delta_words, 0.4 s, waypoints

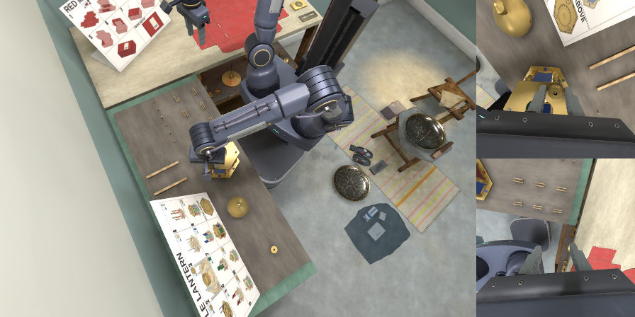R -119 604 679, 0 100 0, -71 0 71, 52. L -64 760 245, 0 100 0, -100 0 3, 34. Base. Camera 908, 5 94 33, 100 -5 0

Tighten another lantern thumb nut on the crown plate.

R right 0 L right 0 ccw 51 B500500500
